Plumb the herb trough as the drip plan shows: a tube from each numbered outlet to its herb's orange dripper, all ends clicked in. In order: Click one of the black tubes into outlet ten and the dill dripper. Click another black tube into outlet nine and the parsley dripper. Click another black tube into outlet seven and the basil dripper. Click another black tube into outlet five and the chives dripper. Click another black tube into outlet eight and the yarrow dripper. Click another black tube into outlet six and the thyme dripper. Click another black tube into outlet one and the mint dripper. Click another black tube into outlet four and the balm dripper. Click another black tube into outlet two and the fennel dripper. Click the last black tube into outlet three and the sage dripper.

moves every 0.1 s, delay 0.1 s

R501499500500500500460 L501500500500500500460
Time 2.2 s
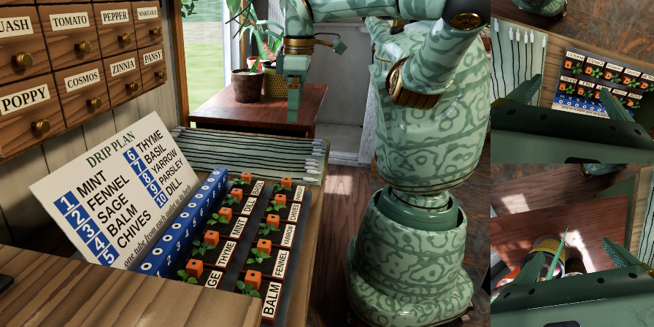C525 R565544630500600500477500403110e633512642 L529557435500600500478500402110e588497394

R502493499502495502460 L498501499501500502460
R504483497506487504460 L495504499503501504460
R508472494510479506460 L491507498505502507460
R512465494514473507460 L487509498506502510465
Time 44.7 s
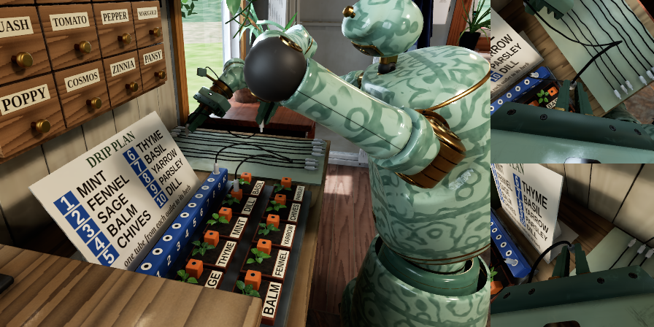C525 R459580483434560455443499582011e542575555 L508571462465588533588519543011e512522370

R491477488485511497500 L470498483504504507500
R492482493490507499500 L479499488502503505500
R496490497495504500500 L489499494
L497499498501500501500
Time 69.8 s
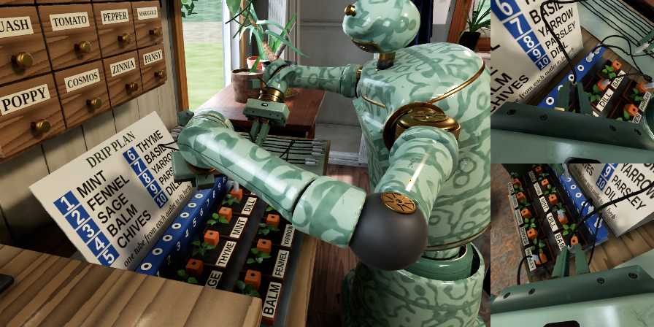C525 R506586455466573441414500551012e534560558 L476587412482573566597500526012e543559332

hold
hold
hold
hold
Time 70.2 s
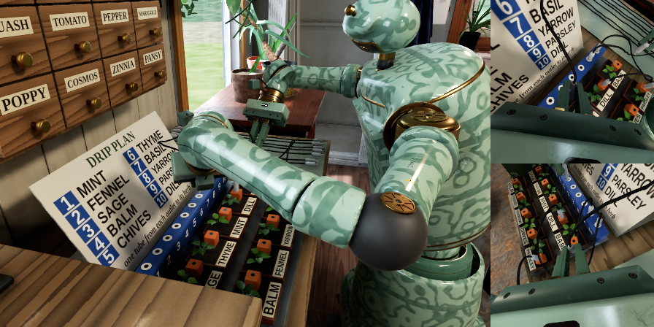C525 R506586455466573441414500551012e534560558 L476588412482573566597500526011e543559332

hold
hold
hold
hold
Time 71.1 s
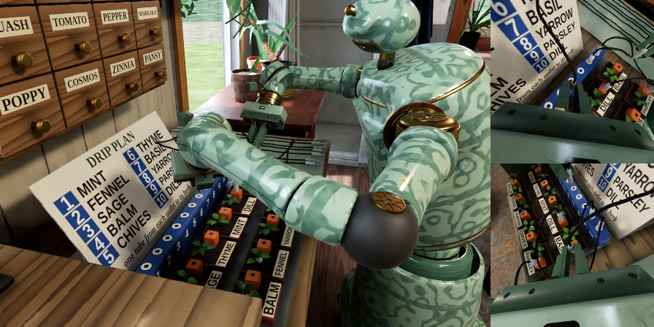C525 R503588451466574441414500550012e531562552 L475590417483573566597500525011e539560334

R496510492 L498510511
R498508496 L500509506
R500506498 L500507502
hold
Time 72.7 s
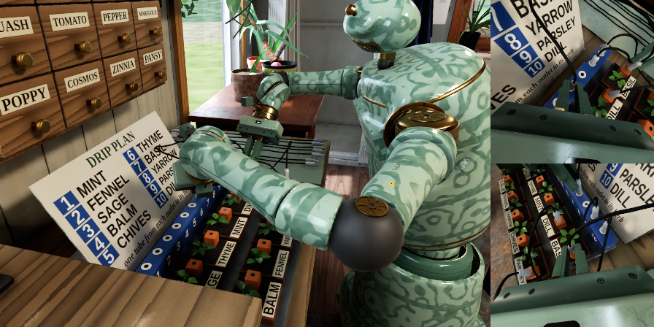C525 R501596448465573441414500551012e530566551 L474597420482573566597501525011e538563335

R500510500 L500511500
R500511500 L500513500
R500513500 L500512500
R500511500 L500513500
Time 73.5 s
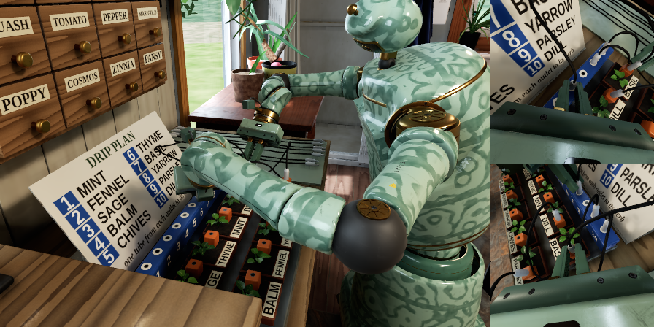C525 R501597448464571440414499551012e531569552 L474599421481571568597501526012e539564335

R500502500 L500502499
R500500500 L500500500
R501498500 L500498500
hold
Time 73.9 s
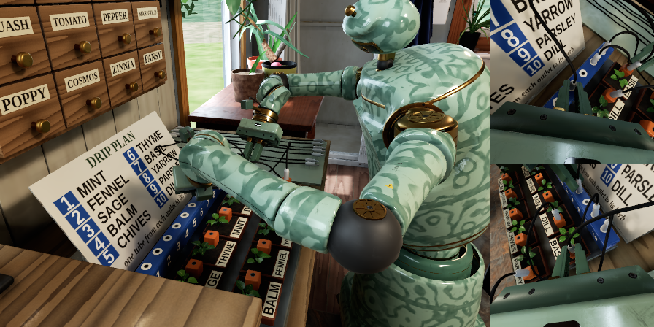C525 R501597447465573441414500551012e530568551 L474599421483573566597500525011e538564335

hold
R501498500500500500510 L501497499500500500510
R501498500500500500509
L501498500
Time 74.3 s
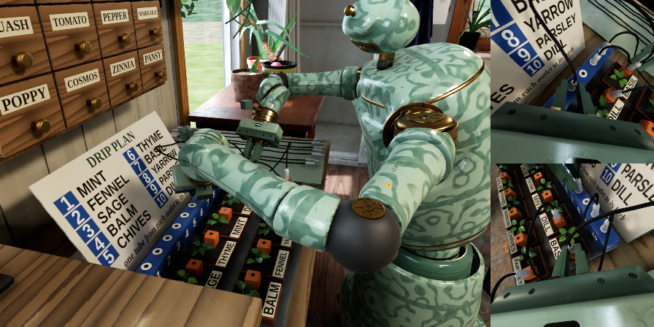C525 R501597447466573442414500551012e530567551 L474598420483573566597500525022e538563335

hold
R501499501
hold
R501495502 L501495498
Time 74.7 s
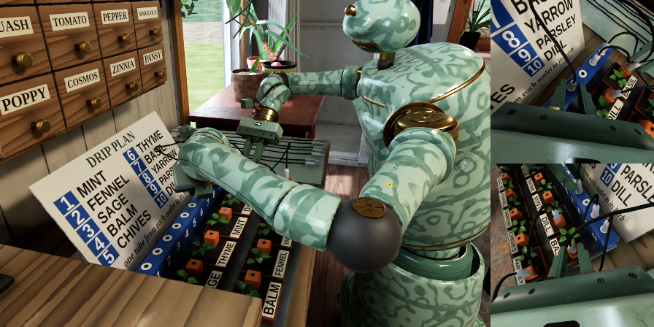C525 R501597448465573441414500551021e530567551 L474598420483573566597500525021e538563335

R503486504 L502486495
R506474507501499501500 L505474491
R508463510503497502500 L508463487
R510458509508493504500 L511458486
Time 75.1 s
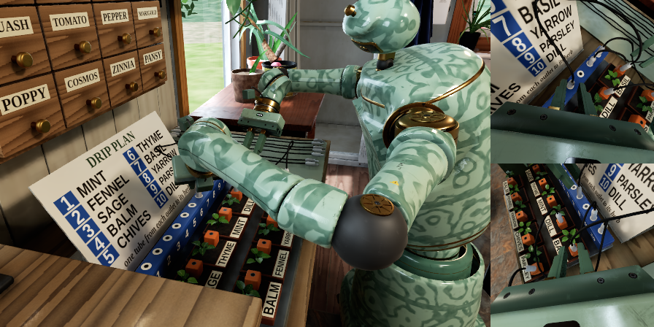C525 R503589450466574442413499550021e531563552 L475591418483573566597500525021e539561334

R510461505516487506500 L513461488e511484493
R509469500519484508500 L514469490
R509477496518484508500 L515477493
R508485494514488506500 L514486496
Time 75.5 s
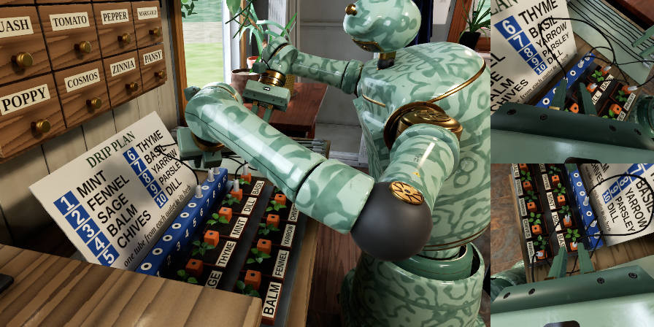C525 R507574451468582453407482531021e530545549 L480575413482573566597500526021e544555331

R506490493510492504500 L513491498
R504494494506495502500 L510495499
L505497500
R501500499 L501499500
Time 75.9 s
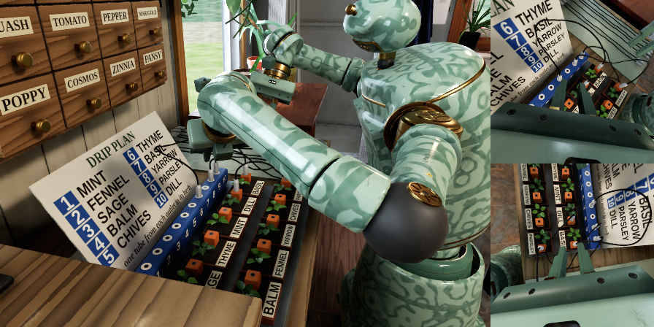C525 R509571449469586460405474517021e530535542 L485572412483573566597500526021e547554329

hold
R501499500
R498501503 L506498505
R494504509502499501500 L514497514499499499500
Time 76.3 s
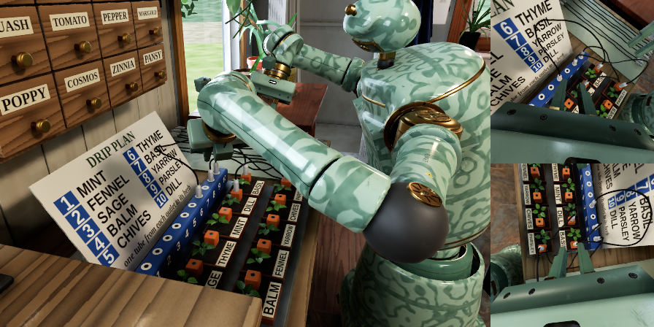C525 R509571449469586460405474517021e530535542 L485572412483573566597500526021e547554329

R489508517504497502500 L525495524497498498500
R483511524505495503500 L535494534496498496500
R479514529507493503500 L541495540495497494500
R475515532510492504500 L544495544493496493500
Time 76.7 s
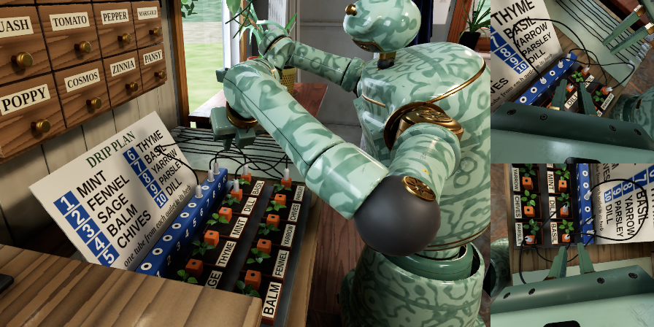C525 R503575457469588464405471510021e531536546 L497570423484577562596497529021e545553331

R472514533512491505500 L545496544492495492500
R470514535513489506500 L544497545491494491500e463476535
R467515537515487507500 L544500546490493489500e461470545
R464515539518485508500 L543501547489492487500
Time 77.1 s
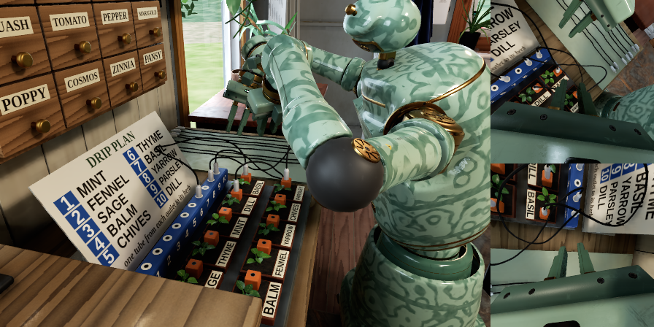C525 R491581471468591475407464490021e534537552 L515569441488585551592491537021e532545342

R460515540521483510500 L543504546487491485500
R457514541523481511500 L541506546485489484500
R454513542525479511500 L538509545483488482500
R453512541526479512500 L533512541482488481500
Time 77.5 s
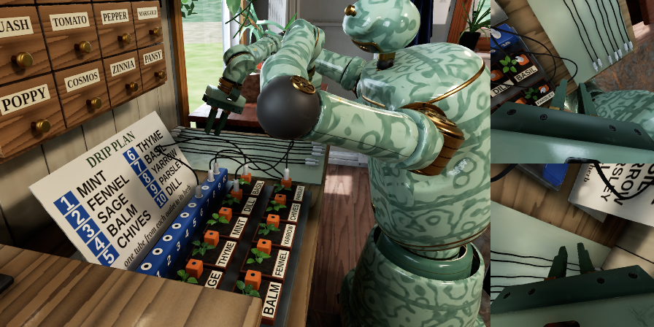C525 R474588489460591494419462455021e535535553 L533571461501595530582482554021e517532370

R453512538526478512500 L528515537482488480500
R453510536526478512500 L525517534482487480500
R453509535526478512500 L521520531481486479500
R452509534526478512500 L517524529479485478500
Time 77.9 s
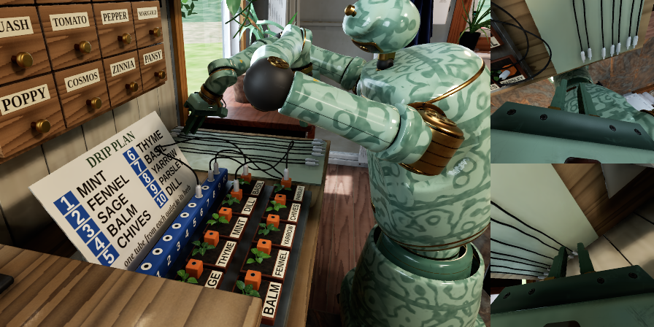C525 R454593506446583512444475421021e534535550 L545578476525597505564479574021e512531400

R452511532523480511500 L513529526479485478500
R452511530519483510500 L510533522479485478500
R457510525513489507500 L507535517480485479500
R463510520506495504500 L504536512482487481500
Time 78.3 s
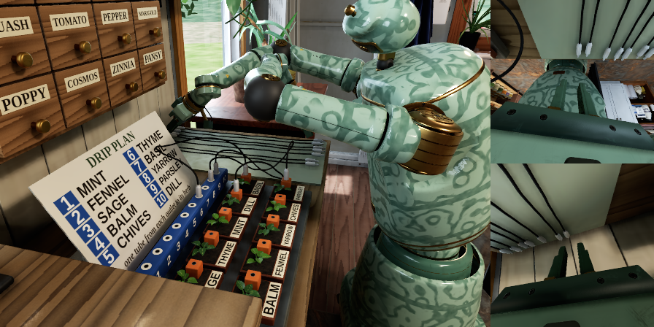C525 R434597520432570519470497405021e531541548 L551591486555582484540490591021e512543420

R473509514 L502532507487491486500
R484507507 L502523504494495493500
R492504502500500501500 L502514501498498498500
R496502499 L501507500500499500500
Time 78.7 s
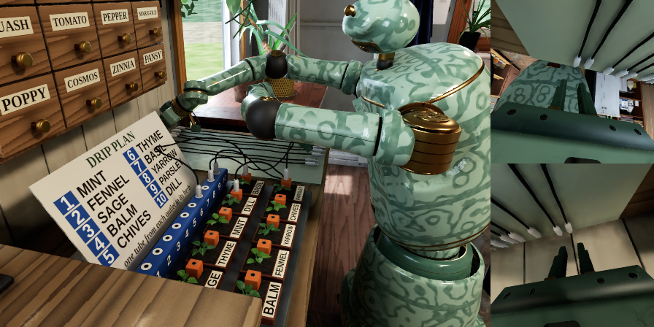C525 R424601526430569520473500404021e527548543 L552603489570568479529500596021e513556427

R499500499
hold
hold
R503501499 L497501500
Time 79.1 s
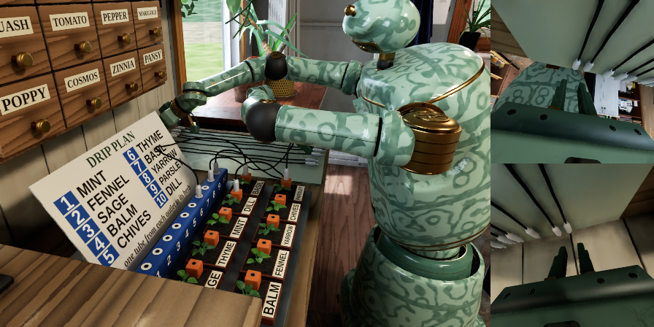C525 R423602526430568520473500404021e527549542 L552604489570568480528500596021e513557427

R505503497 L493504500
R508506496500499500500 L490507501
R509509495500498500500 L488510501
R509513496500497500500 L489513501500501500500
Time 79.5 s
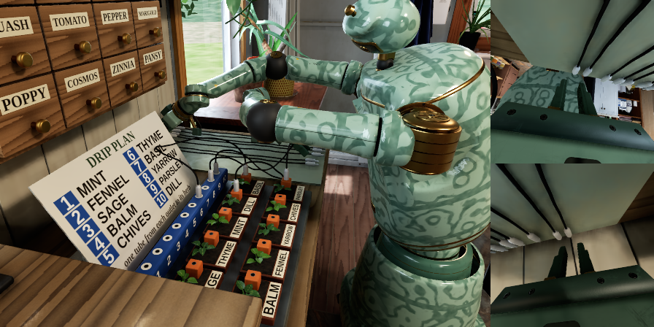C525 R425604524430568519474500404021e527549543 L548606489570568480528500596021e513558428

R508516497 L490516501
R506516498 L494516501
R504513499 L497514500
R502509499 L499509500
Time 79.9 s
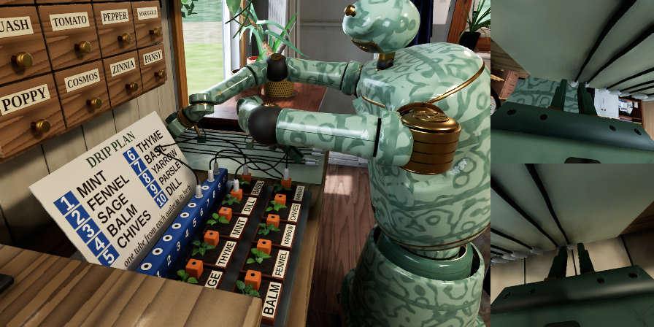C525 R428611523429568518476500403021e528552546 L544614489570568479529500596021e514561430

R501506499 L500506500
hold
hold
hold
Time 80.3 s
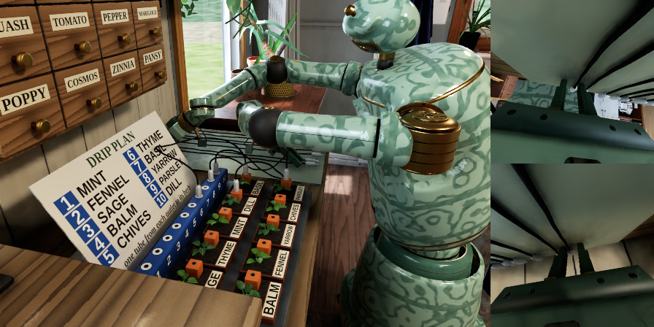C525 R428613523429568518476500403021e528553545 L544615489570568479529500596021e514562430

hold
R500499500500499500479 L501500500500500500479
hold
hold
R501499500
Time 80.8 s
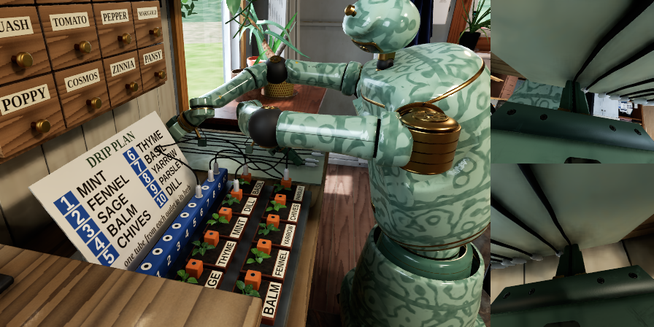C525 R428613523429568517477500403003e528553545 L544615490570568479529500596003e515562430

hold
R500498499500499500500 L500499499500502500500
R500498498500497500500 L500499498500503500500
R500498498500497501500 L500499498500503501500
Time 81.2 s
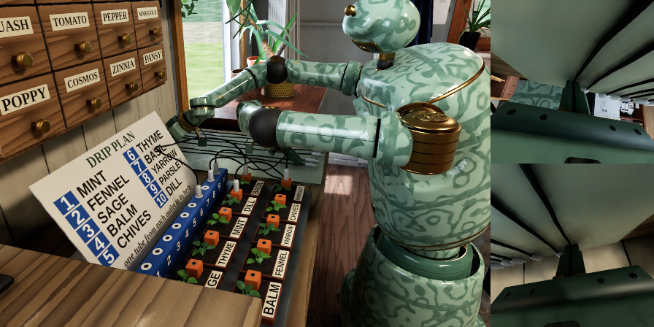C525 R428613523429568516478500403003e528553546 L544615489570568478531500595003e515562431

hold
R501499499500499500500 L500499499500501500500
hold
hold
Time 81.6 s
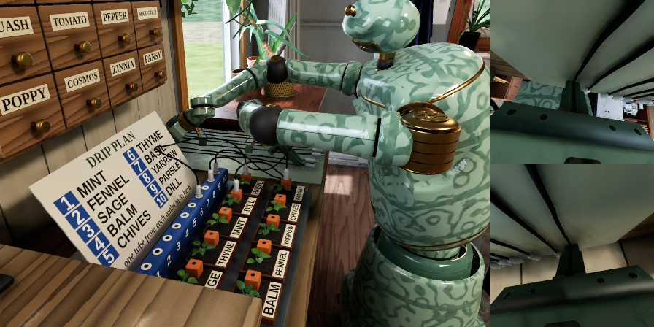C525 R428613522428568515480500402003e528553546 L544615489569568476533500594003e515561431

hold
R500499500500500500522 L501500500500500500522
hold
hold
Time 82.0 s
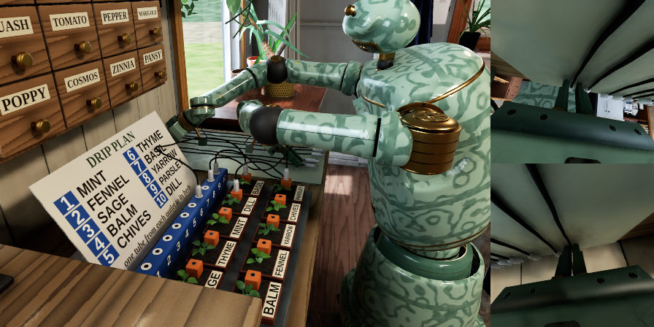C525 R428613522428568514480500402020e528553546 L544615489569568476533500594024e515561431

hold
hold
hold
R499499500 L502499499
R498500500 L505498498500499500500
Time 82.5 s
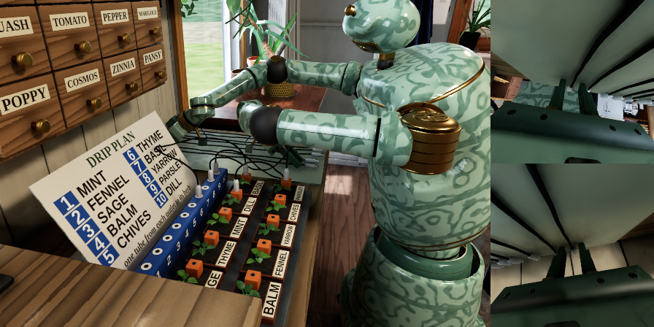C525 R428613522428568514480500402025e528553546 L544615489569568476533500594025e515561431

R495500500 L508498497
R493499501 L511499496500499500500
R492499502 L512500496
R493500501 L512500496
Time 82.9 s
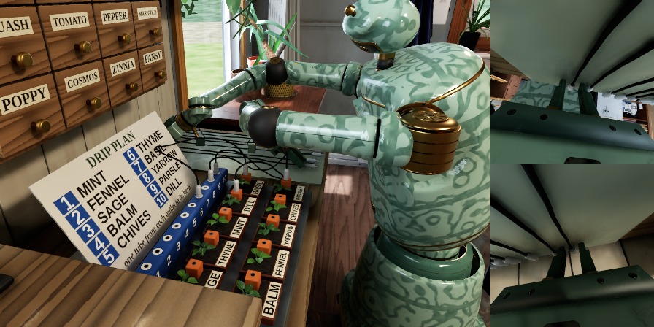C525 R425613523428568514480500402025e527555544 L548615487569568477532500595025e514562429

R494500501 L509501497
R496500501 L506501498
L503501499
hold
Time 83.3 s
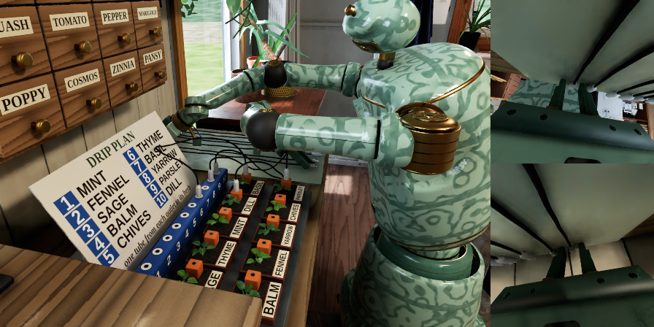C525 R423613523428568514480500402025e526556542 L551615486569568477532500595025e513563427

hold
R500501500500500500475 L501501500500500501476
hold
L500500500
